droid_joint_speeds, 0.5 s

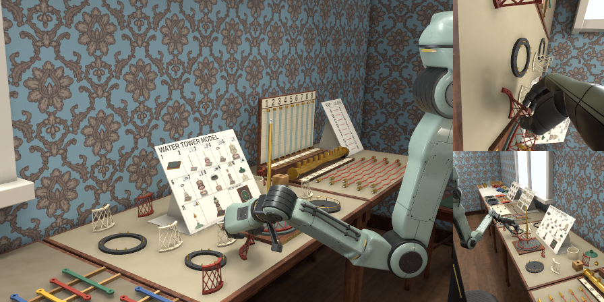R joints 3 4 116 -54 -89 -19, 497 -226 823, -35 -75 -56, 93 -37 -9, 23, tips 19 35 149, 31 77 150, 8 77 150, -13 49 79. Torso joints 528. Base. Camera 728 1038 1348, -13 -97 -22, -99 13 1

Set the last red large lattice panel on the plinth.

[0.00, 0.00, -0.01, 0.00, 0.00, 0.01, 0.89, 0.000, 0.013, 0.000, 0.000, -0.008, 0.000, 0.000, -0.007, 0.000, 0.000, 0.000, 0.000, 0.000, 0.000, 0.000, 0.000]
